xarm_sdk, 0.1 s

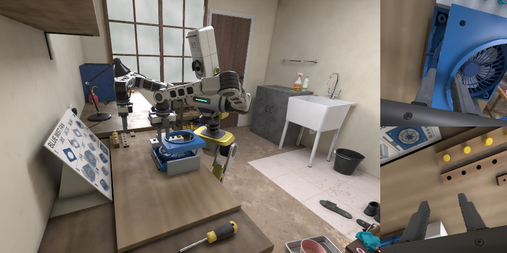R 441 -275 150, 0 0 -100, -62 -79 0, 46. L 413 -17 139, 2 3 -100, -86 50 0, 25. Base. Camera 990 535 514, -77 -53 -36, -58 82 3
right.set_servo_cartesian([440.5, -275.3, 150.4, 179.9, -0.1, -38.0])
right.set_gripper_position(352)
left.set_servo_cartesian([413.4, -16.6, 139.2, -180.0, 1.9, -120.2])
left.set_gripper_position(192)
base.move(0.0, 0.0, 0.0)

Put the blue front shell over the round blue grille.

right.set_servo_cartesian([440.4, -275.4, 150.4, 179.9, 0.0, -38.0])
left.set_servo_cartesian([435.2, -28.9, 134.2, -179.8, 3.0, -120.1])
left.set_gripper_position(84)
